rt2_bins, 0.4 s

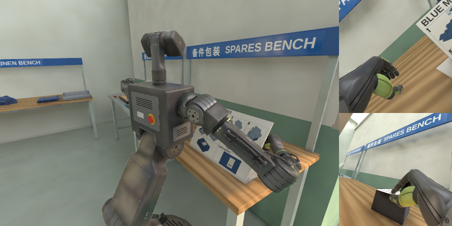R 516 -300 80, 49 76 -43, 53 14 84, 0, tips 15 37 125, 17 53 126, 6 43 74, -10 40 66, -21 39 60. L 434 185 195, 31 -14 -94, -85 40 -34, 26, tips 15 -26 124, 21 -67 125, 4 -67 126, -12 -68 122, -27 -70 110. Base. Camera -444 -575 543, 64 70 -31, 73 -68 -3

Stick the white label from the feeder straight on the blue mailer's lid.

0 133 128 154 128 128 128 255 129 135 125 129 121 125 128 128 126 128 128 126 128 128 125 128 128 128 128 128 128 185 128 128 128 128 128 128 128 128 128 128 128 128 128 128 128 128 128 128
